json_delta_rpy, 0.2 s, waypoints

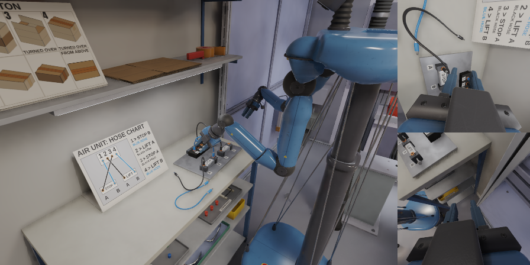R 572 -389 118, 26 59 -77, 91 -40 0, 32. L 486 280 186, 60 5 -80, 80 -9 59, 32. Base. Camera -152 1123 810, 54 -71 -45, -79 -61 0

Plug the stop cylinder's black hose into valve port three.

{"right": {"position": {"x": 0.0, "y": 0.1, "z": 0.0}}, "left": {"position": {"x": 16.8, "y": 19.5, "z": -4.3}, "rotation": {"roll": -11.0, "pitch": 0.2, "yaw": 12.5}}, "base": {"forward": 0.1, "left": 0.0, "turn_left": 0.0}}
